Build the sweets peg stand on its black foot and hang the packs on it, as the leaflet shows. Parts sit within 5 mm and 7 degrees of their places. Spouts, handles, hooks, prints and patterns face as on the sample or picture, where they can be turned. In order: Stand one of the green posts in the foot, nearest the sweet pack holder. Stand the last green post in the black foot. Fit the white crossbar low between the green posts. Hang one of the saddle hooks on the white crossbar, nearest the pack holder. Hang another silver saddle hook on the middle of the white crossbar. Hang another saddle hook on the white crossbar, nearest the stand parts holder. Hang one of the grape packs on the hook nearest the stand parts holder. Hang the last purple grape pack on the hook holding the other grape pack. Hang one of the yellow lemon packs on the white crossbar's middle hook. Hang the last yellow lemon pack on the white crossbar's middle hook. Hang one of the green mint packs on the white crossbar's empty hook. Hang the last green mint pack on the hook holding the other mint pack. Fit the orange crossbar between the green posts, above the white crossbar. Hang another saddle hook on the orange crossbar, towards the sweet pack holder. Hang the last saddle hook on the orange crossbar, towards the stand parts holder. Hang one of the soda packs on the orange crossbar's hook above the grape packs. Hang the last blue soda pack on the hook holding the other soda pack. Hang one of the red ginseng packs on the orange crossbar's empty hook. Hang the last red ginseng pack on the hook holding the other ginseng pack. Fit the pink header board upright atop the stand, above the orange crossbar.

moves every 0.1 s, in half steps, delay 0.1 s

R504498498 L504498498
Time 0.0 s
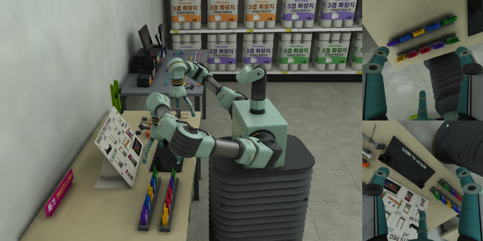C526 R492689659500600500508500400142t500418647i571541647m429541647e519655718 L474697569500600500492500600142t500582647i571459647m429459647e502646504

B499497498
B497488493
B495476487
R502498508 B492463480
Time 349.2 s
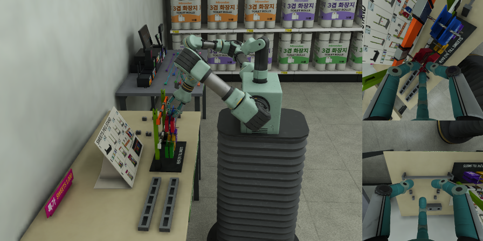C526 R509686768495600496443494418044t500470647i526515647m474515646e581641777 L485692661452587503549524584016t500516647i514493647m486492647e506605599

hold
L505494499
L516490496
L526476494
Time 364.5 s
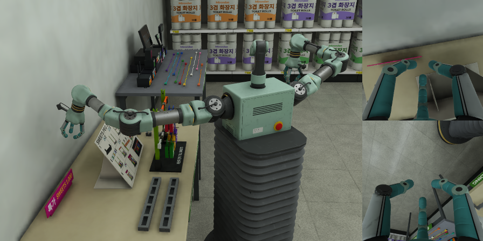C526 R660686754494600503401494509044t500470647i526515647m474515646e703641696 L361699615460591511477479595030t500523647i520489647m480489646e444663576

L465580392499484502500e510538475
L473584394501484503500e513538470
L480588394499484502500e514538471
L483590393499484502500e515536474
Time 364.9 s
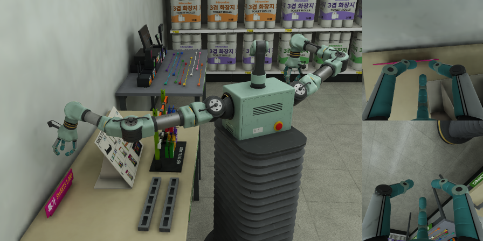C526 R660686754494600503401494509044t500470647i526515647m474515646e703641696 L355713597459591506468479592030t500523647i520489647m480489646e446670572

L488590396499486502500
L489590399499488502500
L492586405500490500500
L493574415502492501500
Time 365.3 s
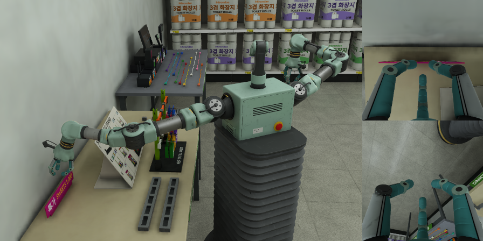C526 R660686754494600502401494509044t500470647i526515647m474515646e703641696 L353729580458591503461479590030t500523647i520489647m480489646e447675569

L498556436502494501500
L500538456
L500518477499498502500
hold
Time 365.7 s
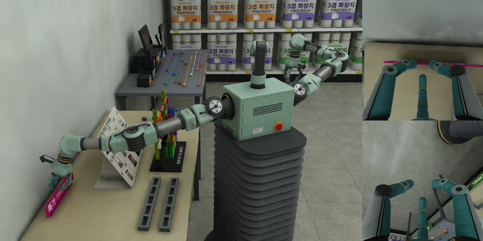C526 R660686754494600503401494509044t500470647i526515647m474515646e703641696 L352737571458591503459478589030t500523647i520489647m480489646e447677570

L502498497
hold
hold
hold
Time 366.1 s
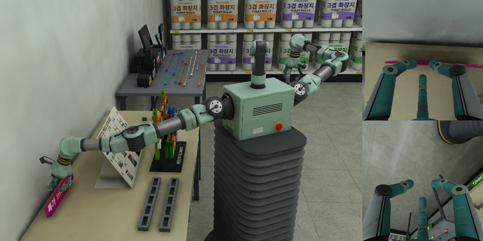C526 R660686754494600502401494509044t500470647i526515647m474515646e703641696 L352737571458591502459479589030t500523647i520489647m480489646e447677570

hold
hold
L506496501
hold
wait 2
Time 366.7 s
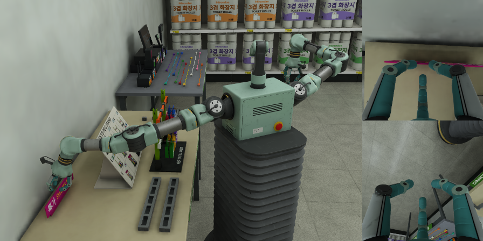C526 R660686754494600502401494509044t500470647i526515647m474515646e703641696 L353738571458591502459479589030t500523647i520489647m480489646e448678569

hold
L500496507
L500496516
L497496533500502500500e494504518
L496498546500504500500
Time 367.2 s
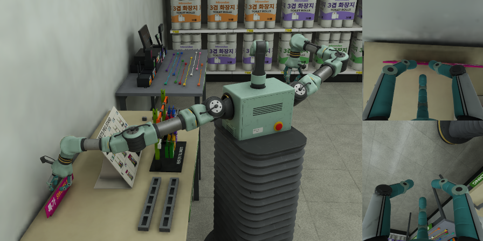C526 R660686754494600503401494509044t500470647i526515647m474515646e703641696 L353737573458591502459479589030t500523647i520489647m480489646e448677570

L496498551500506500500
L495498548500506500500e491514532
L498498543e495528532
L501498535502504501500e498530524
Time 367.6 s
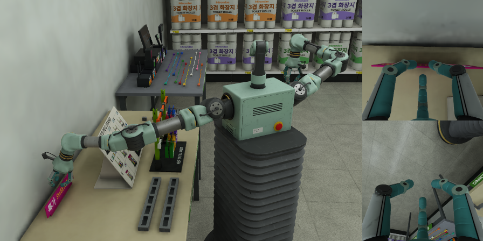C526 R660686755494600502401494509044t500470647i526515647m474515646e703641696 L351738581458591503462479590030t500523647i520489647m480489646e446678573

L503498527e500520512
Le500512504
hold
hold
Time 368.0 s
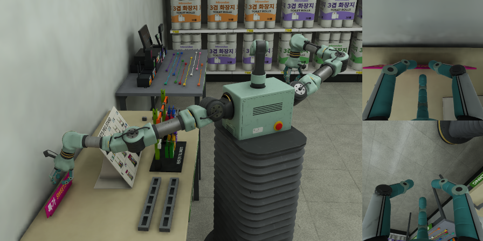C526 R660686754494600502401494509044t500470647i526515647m474515646e703641696 L351738585458590504463479590030t500523647i520489647m480489646e446683576

hold
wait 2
L500502496503502502500
L500510493506504506500
L500522488510506510500e511520476
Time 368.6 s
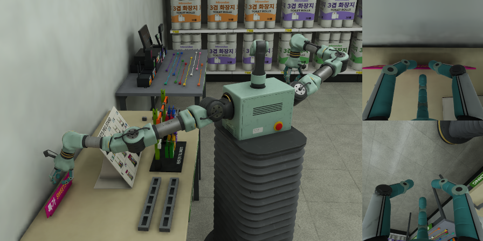C526 R660686754494600502401494509044t500470647i526515647m474515646e703641696 L351739585457590506464477590030t500523647i520489647m480489646e446683576

L499530486511506513500e517526471
L501536487510504510500e515522478
L501536491
L502530497
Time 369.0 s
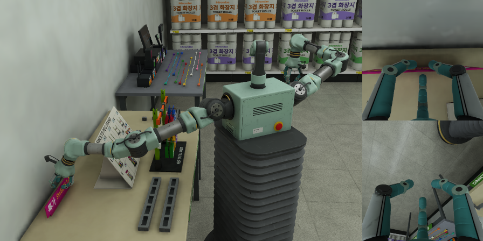C526 R660686754494600503401494509044t500470647i526515647m474515646e703641696 L351745583452587512468470590030t500523647i520489647m480489646e449687573

L503522499
L503514499
hold
hold
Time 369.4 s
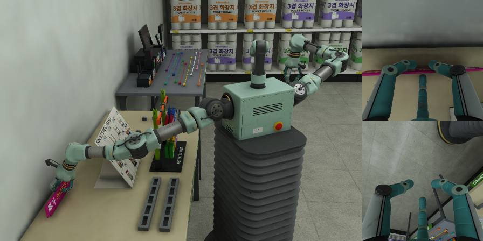C526 R660686755494600502401494509044t500470647i526515647m474515646e703641696 L350748584452587512468470590030t500523647i520489647m480489646e449688574

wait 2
Lt500495500i495503500m504502500
hold
Lt500495500i495503500m504502500
Lt500495500i495503500m504502500
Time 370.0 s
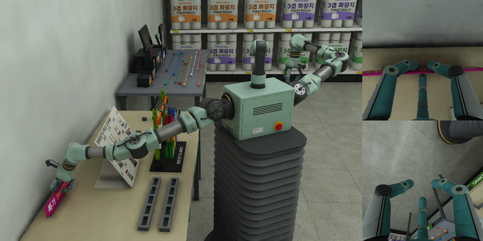C526 R660686754494600503401494509044t500470647i526515647m474515646e703641696 L350748583452587512468470590024t500520647i517490647m482490647e449688574

Lt500495500i495503500m504502500
Lt500495500i495503500m504502500
Lt500495500i494503500m505502500
Lt500495500i494503500m500500499
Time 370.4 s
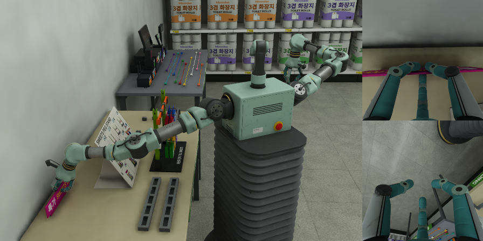C526 R660686754494600502401494509044t500470647i526515647m474515646e703641696 L350748583452587512468470590012t500514647i511494647m486492647e449688574

Lt500495500i494503500m499500500
Lt500495500i495503499
Lt500494500
Lt500489494i485509490m514508492
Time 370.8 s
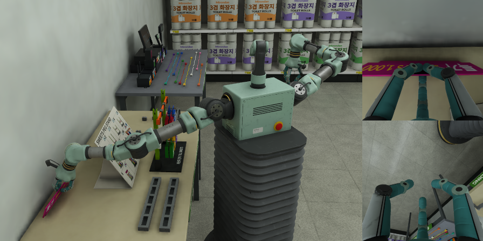C526 R660686754494600502401494509044t500470647i526515647m474515646e703641696 L350748583452587512468470590005t500508647i506496648m486492647e449688574

L503492499t500479486i472517477m528516481
L503486499t500472478i465522464m534519471
L503474499t500473480i466522466m529516475
L501462498t500479485i472518474m523512483
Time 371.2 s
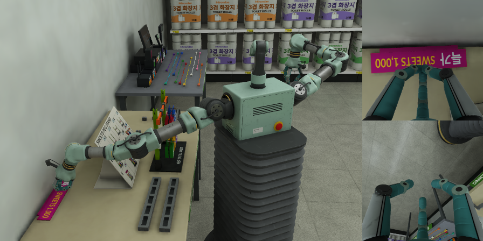C526 R660686754494600502401494509044t500470647i526515647m474515646e703641696 L350747584452587512468470590000t500505646i503495647m493497643e449688573

L501458498t500485490i479514482m516508489
L501462498t500492494i487510490m508503495
L504474498t500499498i495505496m500499500
Lt500500499i497503498m498498502
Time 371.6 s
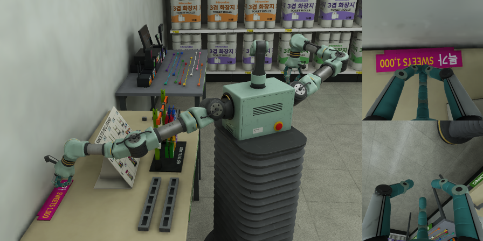C526 R660686754494600503401494509044t500470647i526515647m474515646e703641696 L350741583452587512468470590000t500506646i503495647m493497643e449685571

L503492499i497502498m499498501
hold
Lt500499500i501500500m500498502
hold
Lt500509500i509495500m497497501
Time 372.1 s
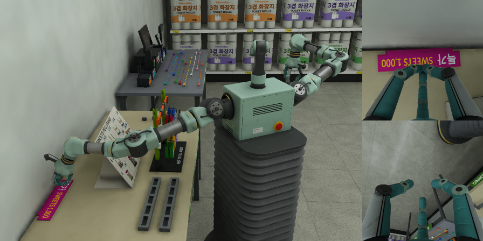C526 R660686754494600502401494509044t500470647i526515647m474515646e703641696 L350741584452587512468470590002t500508646i505495647m490494646e449685571

L501500498503494502500t500517500i515492500m490494500
L499504497508488502500t500523500i521489500m484491500
L497510498515478502500t500516500i516492500
L496512500521470503500t500508500
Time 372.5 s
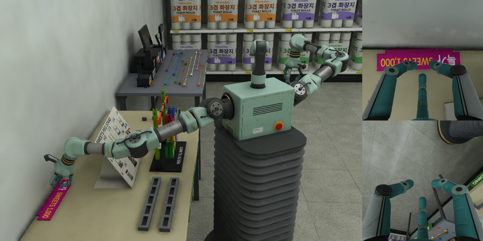C526 R660686754494600502401494509044t500470647i526515647m474515646e703641696 L350741583450586512463466587039t500529646i523485647m477487646e449686571

L493516500526462503500
L491518499529456505500i501500500
L490520501531452506500
L490522501531452506500
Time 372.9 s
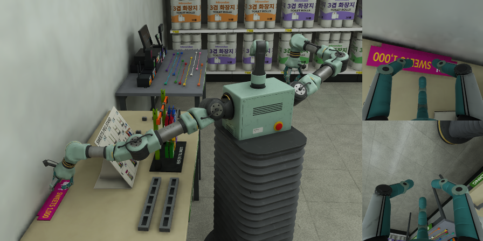C526 R660686754494600502401494509044t500470647i526515647m474515646e703641696 L348744584446583513448455573046t500531646i526484647m474485647e450689571

L490522501531452506500t500499500i499501499e508522502
L490520501531452506500e502518504
L490520501532452505500i500501500
L490520501532452505500
